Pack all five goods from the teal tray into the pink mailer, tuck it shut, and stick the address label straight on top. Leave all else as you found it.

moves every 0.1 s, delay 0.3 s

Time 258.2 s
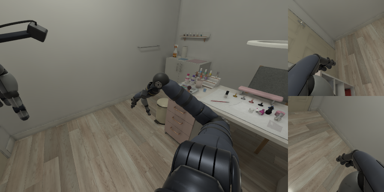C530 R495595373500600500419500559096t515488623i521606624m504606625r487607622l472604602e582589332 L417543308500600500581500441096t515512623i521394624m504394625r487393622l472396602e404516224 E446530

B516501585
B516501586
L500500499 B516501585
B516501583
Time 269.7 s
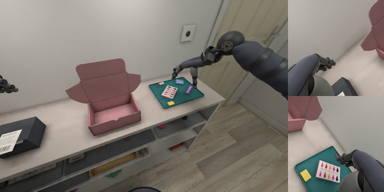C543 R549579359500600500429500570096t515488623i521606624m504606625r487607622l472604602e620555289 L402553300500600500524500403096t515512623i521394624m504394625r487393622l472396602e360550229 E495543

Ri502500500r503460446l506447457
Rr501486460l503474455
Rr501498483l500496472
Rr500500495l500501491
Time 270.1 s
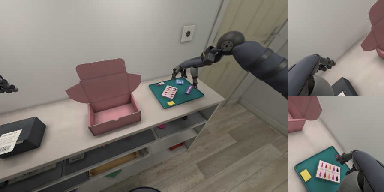C543 R549579359500600500429500570096t515488623i523605624m506606625r489546595l477552600e620555289 L402553300500600500524500403096t515512623i521394624m504394625r487393622l472396602e360550229 E495543

R499503503501499500500t500504501i500492501m500495500l501501496
R494515513501494500500
R488527524500490500500t500504501m500495500
R486533529500488500500t500505501m500495500
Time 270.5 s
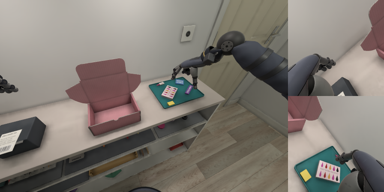C543 R549579359500600500429500570096t515488623i524605624m506606625r490540567l478539561e620555289 L402553300500600500524500403096t515512623i521394624m504394625r487393622l472396602e360550229 E495543

R486533530500487499500t500507501i500498500m500498500
R486532529501487500500t500518502i499492501m500493500r500501498l500500498
R487529525501489500500t500504501i500498500m500497500r500501500l500499500
R493518515501494500500t500497499i500502500m501499500r500500501e486505511
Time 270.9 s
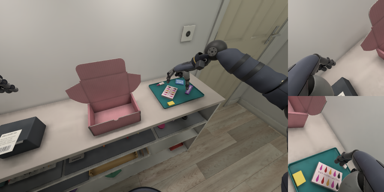C543 R545590369500600500419500559090t515494624i524597625m506599625r490540566l479539560e614559295 L402553300500600500524500403096t515512623i521394624m504394625r487393622l472396602e361550229 E495543

R498506505l500500501
Ri500503500
Rm500501500
R500500500500500500500
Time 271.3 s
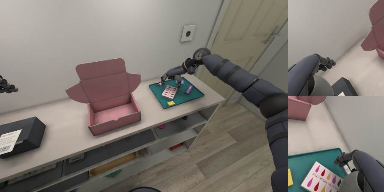C543 R540600378500600500412500548082t515499625i524595626m506596625r490540566l479539560e605564303 L402553300500600500524500403096t515512623i521394624m504394625r487393622l472396602e361550229 E495543

hold
R500510500
R500525499
R501529499
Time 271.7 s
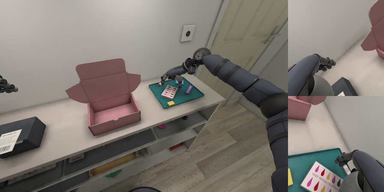C543 R540600378500600501412500548086t515496624i524597626m507597625r490540566l479539560e605564303 L402553300500600500524500403096t515512623i521394624m504394625r487393622l472396602e360550229 E495543

R501521500
R500511500
hold
hold
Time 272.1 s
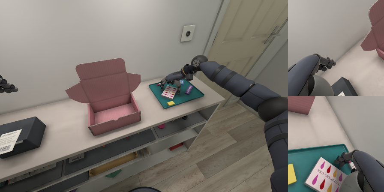C543 R540609377500600500412500548086t515496624i524597626m507597625r490540566l479539560e605567302 L402553300500600500524500403096t515512623i521394624m504394625r487393622l472396602e360550229 E495543

hold
R500501500
R500500500t500505500i500497499m500496500
Rt500512500i500489500m500488500
Rt500512500i500489500
Rt500501500i500499500m500499500
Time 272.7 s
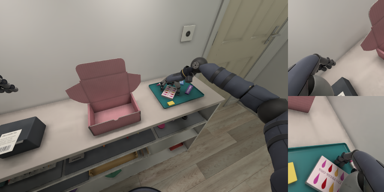C543 R540610378500600501412499548086t515496624i524597626m506597625r490540566l479539560e605568302 L402553300500600500524500403096t515512623i521394624m504394625r487393622l472396602e360550229 E495543

Rt500505500i500498500m500499500r500500499l500500499
Rt500510500i500496500m500497500r500500497l501500497
R500500500t500513500i500493500m500494500
R500497500r500500497
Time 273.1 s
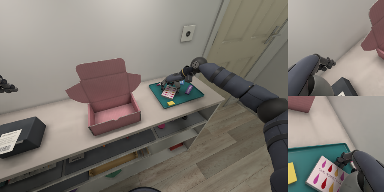C543 R540610378500600501412500548070t515505624i524589625m506589625r490540566l479539560e605568302 L402553300500600500524500403096t515512623i521394624m504394625r487393622l472396602e361550229 E495543

R500490499t501511500i499493500m500493500r500500497l501500497
R498473498
R495459494500501500500r500500497e502482501
R487459485500507500500t501512499i500493500r500500497l500500498e506479498
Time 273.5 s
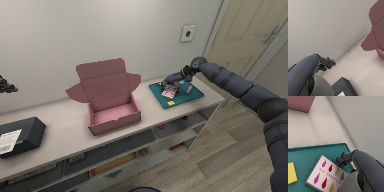C543 R540609377500600500412500548066t515507625i524588625m506588625r490540563l479539557e605568302 L402553300500600500524500403096t515512623i521394624m504394625r487393622l472396602e360550229 E495543

R480466476500513500500
R475476470500515500500r500501497l500500498
R472484466499515500500
R469490463499515500500
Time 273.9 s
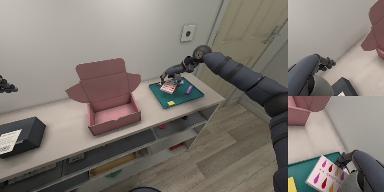C543 R536594373500600501416500554066t515507624i524588625m506588625r490540560l479539554e607562302 L402553300500600500524500403096t515512623i521394624m504394625r487393622l472396602e361550229 E495543

R467494463500515500500t500512500r499501499l500501499
R465497464500515500500
R463497467499515500500
R460499471499513500500r500501499l500501499e473491519
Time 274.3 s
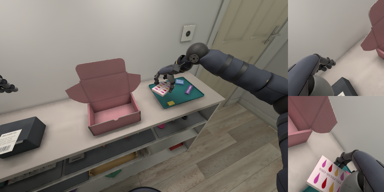C543 R524587358501600501430500571066t515507624i524587625m507588625r490541557l479539552e608557301 L402553300500600500524500403096t515512623i521394624m504394625r487393622l472396602e360550229 E495543

R457500475500510500500e467491521
R454500479500508500500e460491522
R453500483500508500500
R453501485500508500500
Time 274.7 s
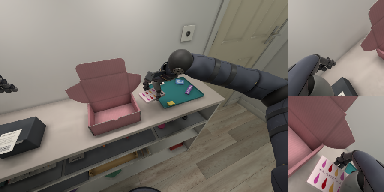C543 R508587345501600501446500584066t515507624i524587625m507588625r490542556l478541551e601554307 L402553300500600500524500403096t515512623i521394624m504394625r487393622l472396602e360550229 E495543

R452501485500508500500
R452501485500508501500
R456501486500507501500
R473501491500504500500
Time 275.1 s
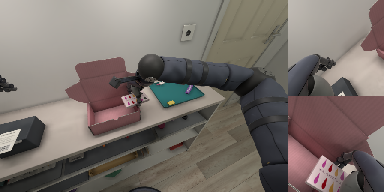C543 R487586338501600501456500590066t515507624i524587625m507588625r490542556l478541551e581550316 L402552300500600500524500403096t515512623i521394624m504394625r487393622l472396602e361550229 E495543

R491500497
hold
hold
hold
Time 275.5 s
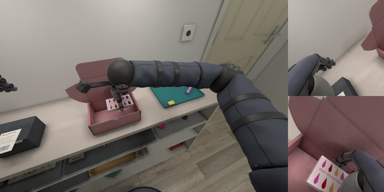C543 R473587333501600500464500593066t515507624i524587625m507588625r490542556l478541551e562549320 L402553300500600500524500403096t515512623i521394624m504394625r487393622l472396602e361550230 E495543

R499500499
R499511500
R500530502e502514501
R500544503e502520501
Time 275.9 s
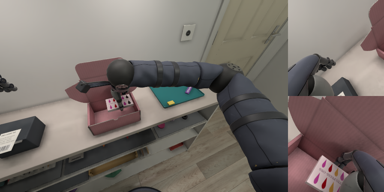C543 R473586333500600500463500593066t515507624i524587625m507588625r490542556l478541551e562549320 L402552300500600500524500403096t515512623i521394624m504394625r487393622l472396602e361550229 E495543

R500547502
R500538500
R500522500
R500510500t501506500i500497500m500497500
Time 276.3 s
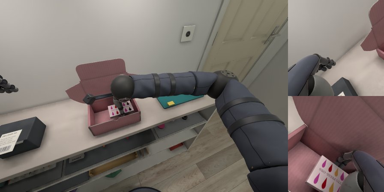C543 R472601334501600500463500593066t515507624i524587625m507588625r490542556l478541551e562554320 L402553300500600500524500403096t515512623i521394624m504394625r487393622l472396602e360550229 E495543

R500504500t500499500i500499500m500499500
Rt500498500i500502500m500502500
Rt500498500i500503500m500503500
Rt500497500i500505500m500505500
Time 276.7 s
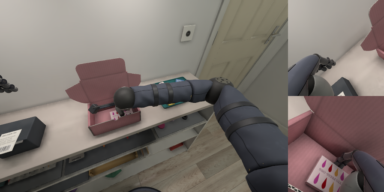C543 R472610334500600500463500593066t515506624i524588625m507588625r490542556l478541551e562561320 L402553300500600500524500403096t515512623i521394624m504394625r487393622l472396602e361550229 E495543

Rt500496500m500506500r500499502l500499501
Rr500497503l501497503
Rm500504500r500499506l501498505
Rr500499504
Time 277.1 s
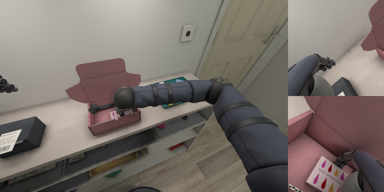C543 R472610334500600500463500593073t515503624i524591625m507590625r490542556l478541551e562561320 L402553300500600500524500403096t515512623i521394624m504394625r487393622l472396602e361550229 E495543

Rr500500504
Rl500500502
Rr500500502
Rr500500502l500500502
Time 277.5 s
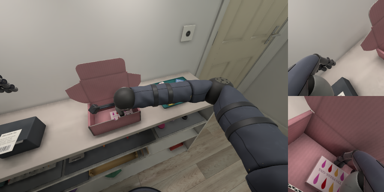C543 R472610334500600500463500593078t515500624i524592625m507594625r490540562l479539556e562561320 L402553300500600500524500403096t515512623i521394624m504394625r487393622l472396602e361550229 E495543

R501487499r500500502
R501465499m499500500r500500502l501500502
R503449499t500505500i500495500m500495500e502470500
R507446499l500500501e504468499
R519457503500503500500t500505500m500495500e515475497
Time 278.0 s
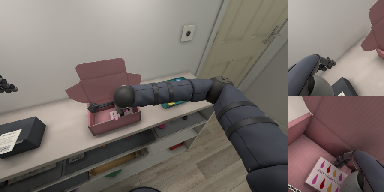C543 R472606334500600500463500593079t515500624i524593625m507595625r490540565l478539558e562560320 L402553300500600500524500403096t515512623i521394624m504394625r487393622l472396602e361550229 E495543

R537476510500506500500m500499500
R550491515500508500500t500507500i500496500m500497500r500501499l500501499
R554499516499508500500t500501500i499500500m500498500r500501500l501500500
R553502516499508500500i500501500
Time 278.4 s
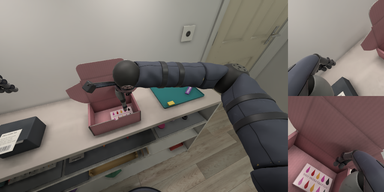C543 R478586335500600501466499594069t515505624i524588625m506590625r490540566l479539559e566549320 L402553300500600500524500403096t515512623i521394624m504394625r487393622l472396602e361550229 E495543

R552503518500508500500i500502500r500500501l500500501
R550503522500508499500e541501482
R548503527500509499500t500499500
R544503533500510500500
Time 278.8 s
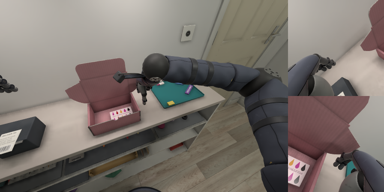C543 R501585342500600500478500597066t515507624i524587625m506588625r490541566l479539559e584550315 L402553300500600500524500403096t515512623i521394624m504394625r487393622l472396602e360550229 E495543

R540504537500510500500
R538503540500510500500
R536503542500511500500
R536503542500511499500
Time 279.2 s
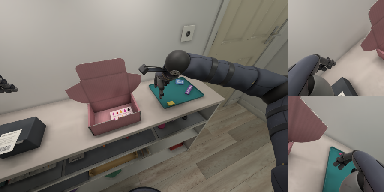C543 R521587354500600500491500600067t515506624i524588625m506588625r490540566l478539560e599551307 L402553300500600500524500403096t515512623i521394624m504394625r487393622l472396602e360550229 E495543

R536503542501510499500e501498499
R536504542501510500500
R536505542501511500500
R535509541501510500500
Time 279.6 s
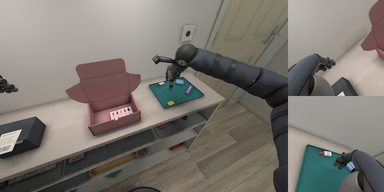C543 R537588372501600499507501600067t515506624i524588625m506588625r490540566l478539560e603553305 L402553300500600500524500403096t515512623i521394624m504394625r487393622l472396602e360550229 E495543

R534513541501508500500
R534517540501506500500
R533521538501505500500
R525519529501504499500
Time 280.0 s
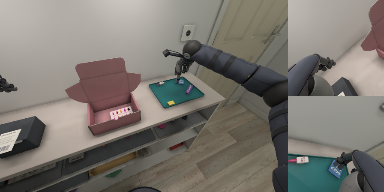C543 R552591390500600499521501598067t515506624i524588625m506588625r490540566l478539560e602553306 L402553300500600500524500403096t515512623i521394624m504394625r487393622l472396602e361550229 E495543

R511510514
hold
R499499499
hold
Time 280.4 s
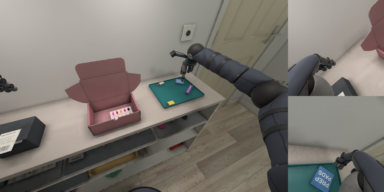C543 R565599403501600499528500596067t515506624i524588625m506588625r490541566l478539560e597557309 L402553300500600500524500403096t515512623i521394624m504394625r487393622l472396602e360550229 E495543

hold
hold
R499500501
hold
hold
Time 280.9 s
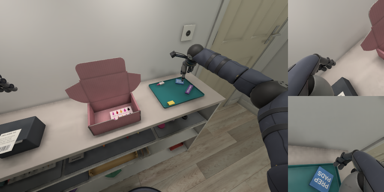C543 R565599403501600500528500596067t515506624i524588625m506588625r490541566l478539560e597557309 L402553300500600500524500403096t515512623i521394624m504394625r487393622l472396602e360550229 E495543

hold
R499515500e500503500
R499530500e501509498
R500528500
R500516500
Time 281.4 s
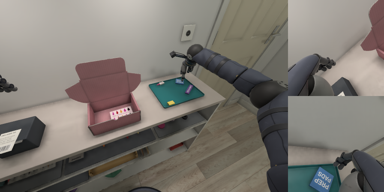C543 R565599404501600500528500596067t515506624i524588625m506588625r490541566l478539560e597557309 L402553300500600500524500403096t515512623i521394624m504394625r487393622l472396602e361550229 E495543

R500506500
hold
hold
hold
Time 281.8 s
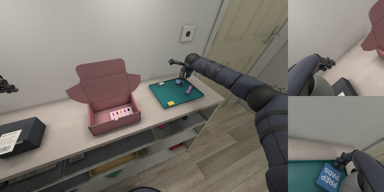C543 R564610404501600500528500596067t515506624i524588625m506588625r490541566l478539560e596561309 L402554300500600500524500403096t515512623i521394624m504394625r487393622l472396602e360550229 E495543

Rt500504500i500496500m500496500
Rt500512500i500488500m500488500
hold
Rt500505500i500499500m500499500
R500501500t500508499i500499499m500500499r500500498l501500498
Rt500512499i499497500m500498499r500500497
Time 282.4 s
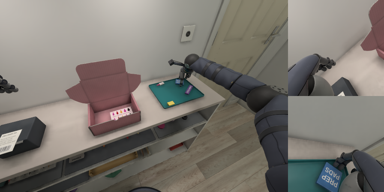C543 R564610404501600500528499596060t515509624i524583625m506584625r490540566l478539560e596561309 L402553300500600500524500403096t515512623i521394624m504394625r487393622l472396602e361550229 E495543

R500500500i499495500m500495499l501500497
R500497500t501511499i499493500m500493499r500500497l501500497
R500490500i500492499r500500497
R497473497500499500500m500493499r500500497l500500498
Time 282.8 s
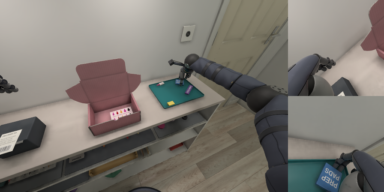C543 R564610404501600500528500596052t515514624i524581625m506581625r490541565l479539558e596561309 L402553300500600500524500403096t515512623i521394624m504394625r487393622l472396602e361550229 E495543

R492459491500498500500r500500497l500500498
R482461479500495500500
R473471469500491500500r500501497l500501498
R468480463499490500500e512491492
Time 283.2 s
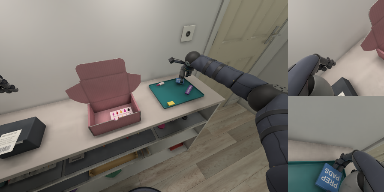C543 R564605403501600500527500596050t515514624i524579625m506580625r490540561l479539555e597559309 L402553300500600500524500403096t515512623i521394624m504394625r487393622l472396602e360550229 E495543

R466485461499490500500e510491493
R465489460499490500500r499501498l500501498e507494495
R465493460499490501500e507497495
R465496460499489501500
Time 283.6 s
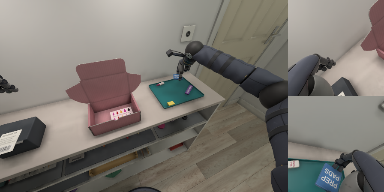C543 R554591392501600501517499599050t515514624i524579625m507579625r490541558l479540553e601555306 L402553300500600500524500403096t515512623i521394624m504394625r487393622l472396602e360550229 E495543

R465499459499489500500
R465499459499490500500t501512498r500502499l500501500
R464498460500490500500
R463499460500490500500
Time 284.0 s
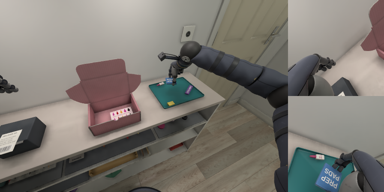C543 R539588375500600501501499600050t515514624i524579625m507579625r490542556l478541551e604553304 L402554300500600500524500403096t515512623i521394624m504394625r487393622l472396602e361550229 E495543

R462499461499490500500e488494508
R460499465499491500500
R457499469499492500500
R454500474499494500500
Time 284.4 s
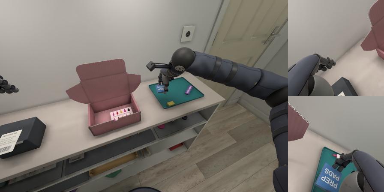C543 R523587357501600501487499599050t515514624i524579625m507579625r490543556l478542551e602553306 L402554300500600500524500403096t515512623i521394624m504394625r487393622l472396602e360550229 E495543

R452500478500495500500
R450500481500496501500
R449501483499497501500e454494514
R449501483499497500500
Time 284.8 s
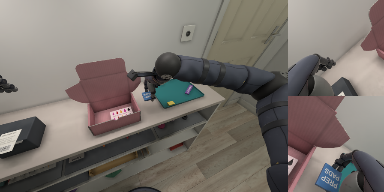C543 R505586344501600500475500597050t515514624i524579625m507579625r490543556l478542551e591550312 L402553300500600500524500403096t515512623i521394624m504394625r487393622l472396602e360550229 E495543

R449501483500497500500
R449500484501496500500
R449501484500496500500
R449501484500497501500
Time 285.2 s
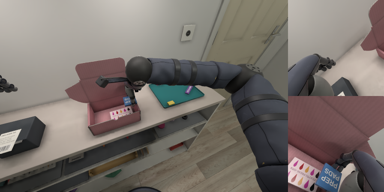C543 R483586336501600500470500595050t515514624i524579625m507579625r490543556l478542551e571548318 L402553300500600500524500403096t515512623i521394624m504394625r487393622l472396602e361550229 E495543

R453501484500497501500e455496496
R471500490
hold
R501500500
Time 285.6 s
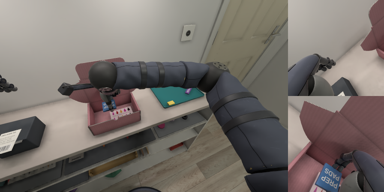C543 R461587329501600500465501594050t515514624i524579625m507579625r490543556l478542551e549548320 L402553300500600500524500403096t515512623i521394624m504394625r487393622l472396602e361550229 E495543

hold
hold
hold
hold
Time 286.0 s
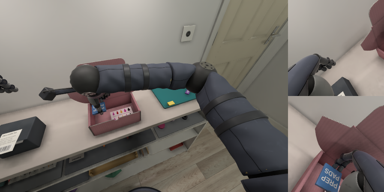C543 R453587327500600500464500593050t515514624i524579625m507579625r490543556l478542551e542547319 L402553300500600500524500403096t515512623i521394624m504394625r487393622l472396602e360550229 E495543

hold
R501500500
hold
hold
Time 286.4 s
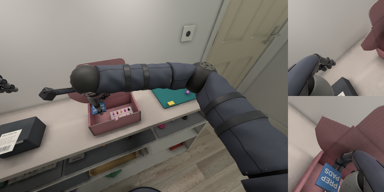C543 R453587327500600500464500593050t515514624i524579625m507579625r490543556l478542551e542547319 L402553300500600500524500403096t515512623i521394624m504394625r487393622l472396602e361550229 E495543

R500520501
R500540503t502512499m499495499
R499548503
R500544502501500500500
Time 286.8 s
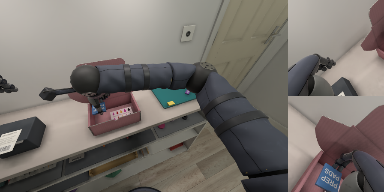C543 R453588327500600500464500593050t515514624i524579625m507579625r490543556l478542551e542547319 L402553300500600500524500403096t515512623i521394624m504394625r487393622l472396602e361550229 E495543

R500531500
R500516499t501509500i499496500m500496500e501506500
R500506499t500503500i500499500m500499500
Rt500499500i500501500m500501500
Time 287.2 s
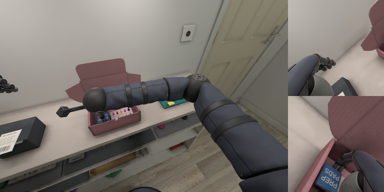C543 R453607328501600500464500593050t516514624i524579625m506579625r490543556l478542551e542557319 L402553300500600500524500403096t515512623i521394624m504394625r487393622l472396602e361550229 E495543

Rt500498500i500502500m500502500
Rt500497500i500503500m500503500
Rt500496500i500504500m500504500
Rt500495500r500498504l501498503
Rt499496500l500499503
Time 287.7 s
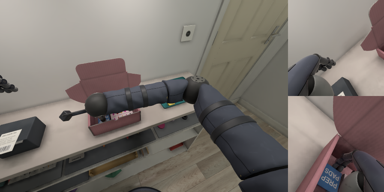C543 R453610328501600501464500593054t516512624i524581625m506581625r490543556l478542551e542559319 L402553300500600500524500403096t515512623i521394624m504394625r487393622l472396602e361550229 E495543

Rt499499500i500501500r500498507l500499504
Rr500499504l500499502
Rm500501500l501498504
Rr500500502
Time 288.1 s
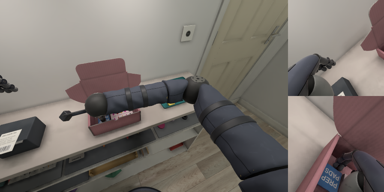C543 R453610328501600501464500593062t516508624i524585625m506585625r490542559l478541554e542559319 L402553300500600500524500403096t515512623i521394624m504394625r487393622l472396602e361550229 E495543

Rr500500502l501499504
R500496500r500500502l500500502
R501477500r500500502
R502456499
